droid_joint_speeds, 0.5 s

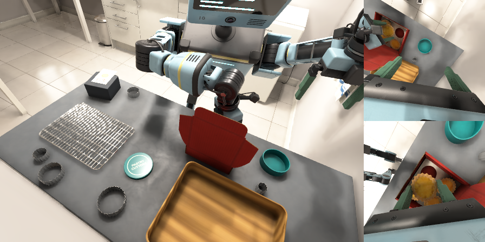R joints 141 2 -90 76 113 -84 131, 505 92 106, -11 19 -98, 84 55 2, 61. L joints 169 37 -100 70 -63 116 -144, 538 293 329, 0 0 -100, 0 100 0, 110. Torso joints 246. Base. Camera 982 3 628, -65 -12 -75, -24 97 6

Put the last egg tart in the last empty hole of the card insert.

[-0.07, -0.11, -0.03, -0.10, -0.04, 0.04, 0.05, 0.46, 0.00, 0.00, 0.00, 0.00, 0.00, 0.00, 0.00, 0.00, 0.000, 0.000, 0.000, 0.000]
